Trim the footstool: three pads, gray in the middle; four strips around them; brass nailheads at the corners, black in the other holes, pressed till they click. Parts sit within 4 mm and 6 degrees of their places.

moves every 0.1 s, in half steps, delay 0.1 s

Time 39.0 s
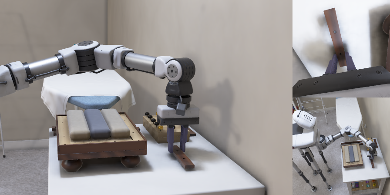C511 R523588516499600501402500479025e451528570

R476450477500528500500
R471446473500534500500
R469446469500536500500
R467450466500538500500
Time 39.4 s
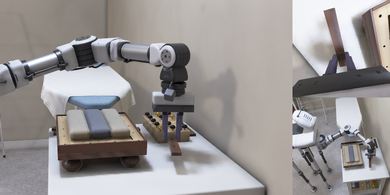C511 R517577511500600501400500500025e450522569

R467456466500538500500
R467460466500538502500
R467468466500538502500
R467476466498540500500
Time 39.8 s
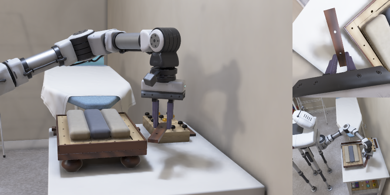C511 R511567504500600501404499528025e450519567

R467482468498540500500
R467486468500538500500
R467492466500538500500
R467494466500538500500
